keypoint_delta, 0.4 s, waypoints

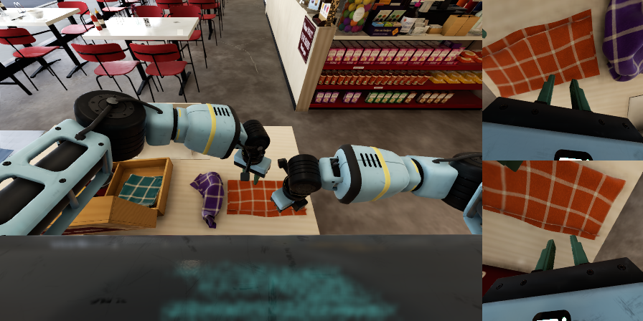R 143 542 242, 0 100 8, 87 -3 49, 30. L 36 543 347, 0 100 -1, -87 1 50, 30. Base. Head 0 52. Camera 624, 0 78 62, 100 0 0

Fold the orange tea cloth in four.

R452535505494496536507500490 L552534522492500474506501519 E499500
